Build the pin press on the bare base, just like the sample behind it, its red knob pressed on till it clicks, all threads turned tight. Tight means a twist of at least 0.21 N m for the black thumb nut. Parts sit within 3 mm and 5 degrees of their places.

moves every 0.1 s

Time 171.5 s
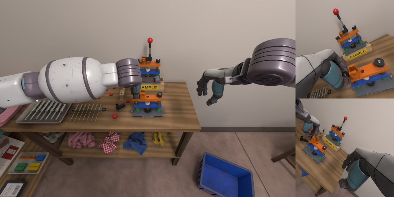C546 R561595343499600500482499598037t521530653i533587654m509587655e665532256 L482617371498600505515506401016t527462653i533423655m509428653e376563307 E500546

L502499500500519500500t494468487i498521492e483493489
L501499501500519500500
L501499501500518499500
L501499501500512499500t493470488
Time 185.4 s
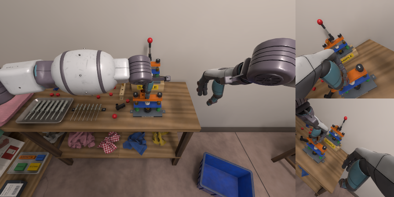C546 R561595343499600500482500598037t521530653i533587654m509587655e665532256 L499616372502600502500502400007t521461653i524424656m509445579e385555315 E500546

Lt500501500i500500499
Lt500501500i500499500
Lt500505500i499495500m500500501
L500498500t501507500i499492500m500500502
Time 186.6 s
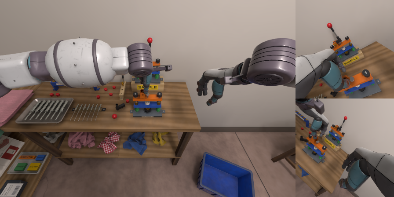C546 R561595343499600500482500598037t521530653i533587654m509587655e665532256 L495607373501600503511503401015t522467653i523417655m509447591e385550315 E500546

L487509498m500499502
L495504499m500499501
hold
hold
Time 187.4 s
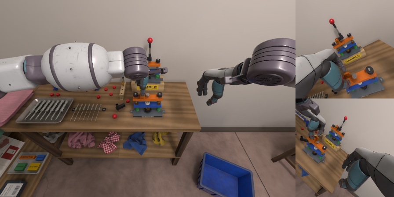C546 R561595343499600500482500598037t521530653i533587654m509587655e665532256 L492609372501600503513503401022t521471654i523412656m509446596e382552314 E500546

Lt500534500i509462499m498450556
Lt500534496m500437545
Li507483497m502450518
Lm502470502
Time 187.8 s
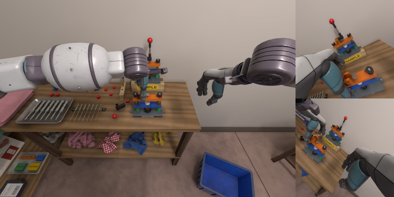C546 R561595343499600500482500598037t521530653i533587654m509587655e665532256 L492609372501600503513503401111t521510653i532373655m508384655e382552314 E500546

hold
Lm501493500
hold
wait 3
L499500500t500494502i500502501m500501500
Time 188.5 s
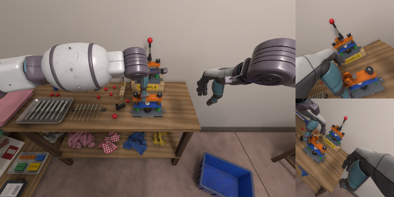C546 R561595343499600500482500598037t521530653i533587654m509587655e665532256 L492609372501600503513503401119t521513652i534371654m509370655e382552314 E500546

Lt500490502i500505501m500504500
Lt500487501i500508500m500508500
Lt500488500i500509500m500510500
Lt500490500i500509500m500510500
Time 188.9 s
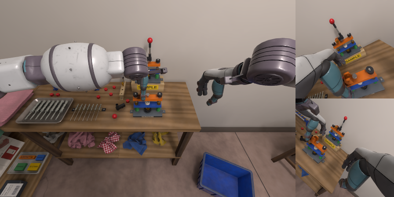C546 R561595343499600500482500598037t521530653i533587654m509587655e665532256 L492609372501600503513503401099t521499653i534381655m509378655e382552314 E500546

L498499500500499500500t500491500i500510500m500510500
L489495500501496500500t500490500i500510500m500510500
L479490501501494500500t500489500i500510500m500511500e489492493
L472488501501491501500t500490500i500510500m500511500e485491491
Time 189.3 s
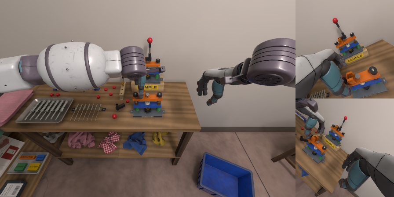C546 R561595343499600500482500598037t521530653i533587654m509587655e665532256 L488607372501600504518504402074t521487653i534394655m509391655e379551312 E500546

L472490501500489501500t500491500i500510500m500511500e487492492
L474500500500488501500t500492500i500510500m500511500e490499493
L477509501500488501500t500492500i500511500m500511500e494504495
L478518501500487501500t500498500i500506500m500505500e495509496
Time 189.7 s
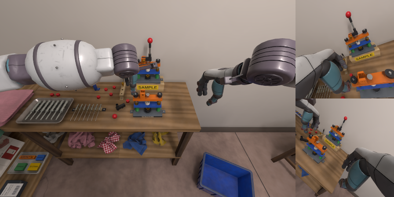C546 R561595343499600500482499598037t521530653i533587654m509587655e665532257 L477607373500600505533504406049t521476654i534407655m509406655e375550309 E500546

L478521501501486501500t500498500i500505500m500505500
L478522500501485501500t500501500m500501500
L479521501501485502500t500495499i500504499m500503499
L479521501500485502500t500498500i500500499m500502500
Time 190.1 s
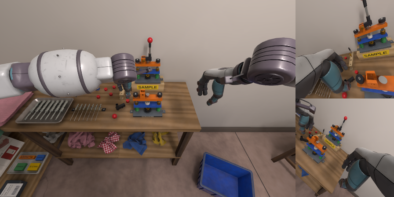C546 R561595343499600500482500598037t521530653i533587654m509587655e665532256 L468615373498600506551506414043t521474653i534413655m509410654e374554307 E500546

L479523501500486502500t500497500i500501500m500502500e500510498
L477524501501486501500t501493499i500503500m500503500e498510496
L477525501501486501500t500500499i500499500m500501500e498512496
L476527500500486501500t500502500i500498500m500499500e499514496
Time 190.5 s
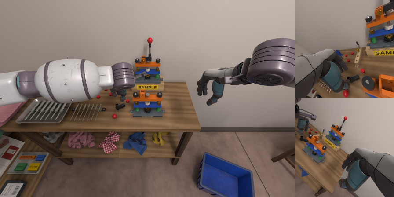C546 R561595343499600500482500598037t521530653i533587654m509587655e665532256 L459625373496600506567507426035t522469653i534414654m509413654e373559306 E500546

L478527501500488501500m500499500e499513496
L484526501500492501500
L491522500500495501500
L497513500
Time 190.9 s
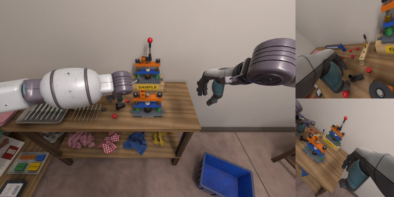C546 R561595343499600500482500598037t521530653i533587654m509587655e665532256 L452635373494600505576507436040t521472653i534412654m509412654e373565304 E500546

L499504500
hold
hold
L501507504t500497500i500503500m500503500
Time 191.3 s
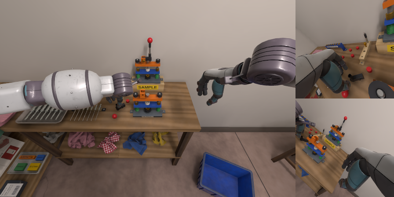C546 R561595343499600500482500598037t521530653i533587654m509587655e665532256 L451636373494600505577508436040t521472653i534412654m509412654e373565304 E500546

L502513507t500495500i500504500m500505500
L503516507i500504500
L502513504t500496500i500504500m500505500
L501512501t500497500i500504500m500505500e501502500
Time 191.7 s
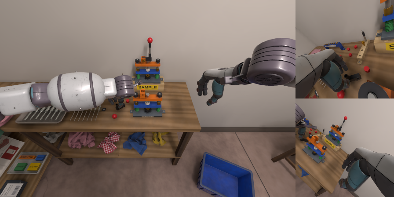C546 R561595343499600500482500598037t521530653i533587654m509587655e665532256 L452641375494600505576508436030t522467653i534417654m509417654e375568305 E500546

L500510500t500497500i500505500m500505500
L499506500t500497500i500505500m500505500
Lt500496500i500505500m500505500
Lt500496500i500505500m500505500
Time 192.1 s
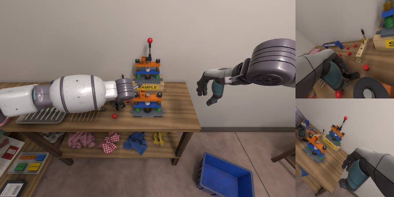C546 R561595343499600500482500598037t521530653i533587654m509587655e665532256 L452644376494600505576508436020t522463653i534423655m509424654e375569305 E500546

Lt500496500i500505500m500505500
Lt499496500i500505500m500505500
Lt499496500i500505500m500505500
Lt500496500i500505500m500505500
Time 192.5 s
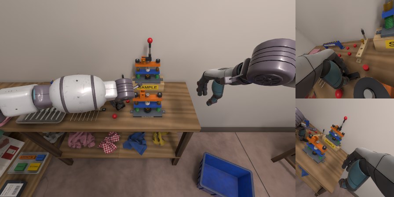C546 R561595343499600500482500598037t521530653i533587654m509587655e665532256 L452644376494600505576508436009t521459653i534429655m509430655e375569305 E500546

Lt500499500i500501500m500501500
Lt501495499i499502499m500502499
Lt501489497i499504498m500504498
Lt501486495i499507497m499506496
Lm499506497
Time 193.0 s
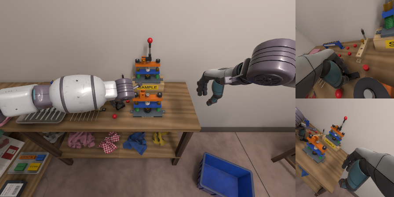C546 R561595343499600500482500598037t521530653i533587654m509587655e665532256 L452644376494600505576508436004t522456653i534431654m509432654e375569305 E500546

Lt501487496i498508497m499507497
L500496500500501500500i498508498m500506498
L500488500500502500500
L501479500500506500500
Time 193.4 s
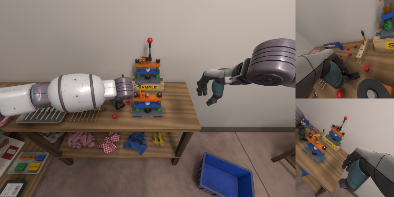C546 R561595343499600500482500598037t521530653i533587654m509587655e665532256 L452642376494600505575508435004t521456653i534431655m509433654e375568305 E500546

L502472500500513500500
L504468500500520499500e481476491
L505467500500524499500e478474488
L506468501500526500500e478476486
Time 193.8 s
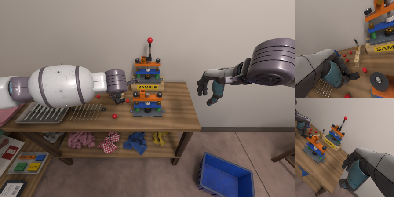C546 R561595343499600500482500598037t521530653i533587654m509587655e665532256 L454629376495600506554508416004t521456653i534431655m509433654e368559302 E500546

L507470501500527500500e478478484
L508472501500527499500e480480484
L509475501500527499500e480483483
L509476502500527499500e483485484
